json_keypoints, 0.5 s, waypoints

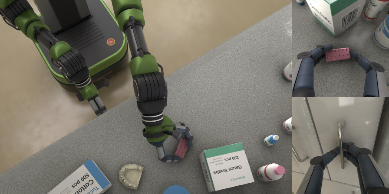R 676 -133 50, 97 0 -26, 26 0 97, 0, tips 0 -3 144, 12 5 146, -12 5 146. L 918 9 186, 64 32 -69, 40 -92 -6, 47, tips 0 30 144, 12 -26 145, -12 -42 146. Camera 989 -164 1102, -28 18 -94, 54 84 0
{"right": {"points": [560.0, -132.7, 80.6, 673.5, -132.7, 40.3, 678.6, -132.7, 59.6], "thumb": [0.0, -3.4, 144.2], "index": [11.5, 4.7, 145.5], "middle": [-11.5, 4.7, 145.5]}, "left": {"points": [841.2, -29.9, 268.8, 931.6, -21.7, 183.6, 905.2, 39.3, 187.4], "thumb": [0.0, 29.9, 144.3], "index": [11.5, -25.9, 145.3], "middle": [-11.5, -41.6, 146.4]}}

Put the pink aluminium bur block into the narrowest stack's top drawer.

{"right": {"points": [536.5, -132.3, 83.3, 649.3, -132.1, 41.0, 654.8, -132.3, 60.6], "thumb": [0.0, 14.2, 134.1], "index": [11.5, -8.4, 138.9], "middle": [-11.5, -8.4, 138.9]}, "left": {"points": [835.4, -29.6, 288.4, 923.9, -19.3, 203.5, 904.0, 31.5, 206.5], "thumb": [0.0, 29.2, 144.9], "index": [11.5, -28.8, 146.1], "middle": [-11.5, -36.2, 146.6]}}
